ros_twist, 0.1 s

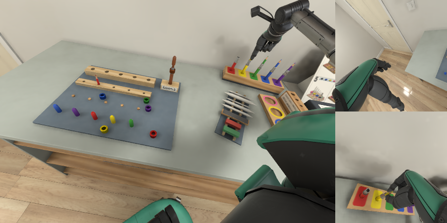R 452 -749 944, 2 0 -100, 42 -91 1, 0, tips 15 35 124, 17 56 126, 7 45 64, -9 42 57, -22 41 51. L 485 287 1289, 0 0 -100, -95 -30 0, 96, tips 15 12 123, 21 -106 124, 4 -106 125, -13 -107 122, -28 -104 102. Base. Head -32 39. Camera 167 -46 1206, 50 -42 -76, -52 -84 12

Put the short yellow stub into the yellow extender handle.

right_twist: {linear: {x: 0.003, y: 0.010, z: 0.063}, angular: {x: 0.00, y: 0.00, z: 0.00}}
right_gripper: {position: 0.004}
right_thumb: {thumb_x: 0.000, thumb_y: -0.020, thumb_z: 0.001}
right_index: {index_x: -0.004, index_y: 0.039, index_z: 0.001}
right_middle: {middle_x: 0.000, middle_y: 0.001, middle_z: 0.014}
right_ring: {ring_x: 0.000, ring_y: 0.000, ring_z: 0.000}
right_little: {little_x: 0.000, little_y: 0.000, little_z: 0.000}
left_twist: {linear: {x: 0.000, y: 0.000, z: 0.000}, angular: {x: 0.00, y: 0.00, z: 0.00}}
left_gripper: {position: 0.096}
left_thumb: {thumb_x: 0.000, thumb_y: 0.000, thumb_z: 0.000}
left_index: {index_x: 0.000, index_y: 0.000, index_z: 0.000}
left_middle: {middle_x: 0.000, middle_y: 0.000, middle_z: 0.000}
left_ring: {ring_x: 0.000, ring_y: 0.000, ring_z: 0.000}
left_little: {little_x: 0.000, little_y: 0.000, little_z: 0.000}
cmd_vel: {linear: {x: 0.000, y: 0.000}, angular: {z: 0.00}}
head: {pan: 0.00, tilt: 0.00}
